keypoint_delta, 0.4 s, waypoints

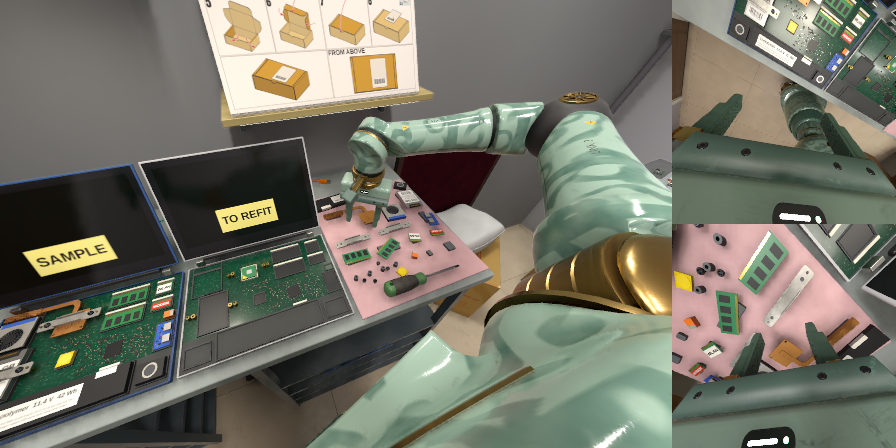R 68 412 416, -1 100 0, -96 -1 30, 58. L -415 206 9, 0 100 0, 81 0 59, 110. Base. Head -36 46. Camera 477, 0 72 69, 100 0 0

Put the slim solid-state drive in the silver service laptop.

R621501588505499534499501465 L500500500500500500500500500 B500500500 E501500
